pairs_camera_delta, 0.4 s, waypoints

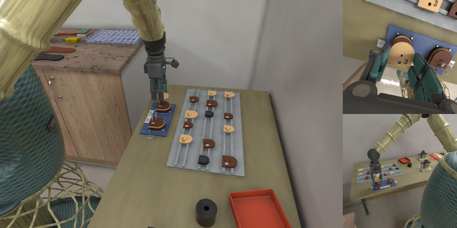R -50 -89 947, 5 80 60, -20 60 -78, 49. Base. Camera 591, -4 -79 -61

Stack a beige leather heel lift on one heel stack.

position x=+0 y=+6 z=+4 grip=-6 | base forward=+0 left=+0 turn_left=+0.0
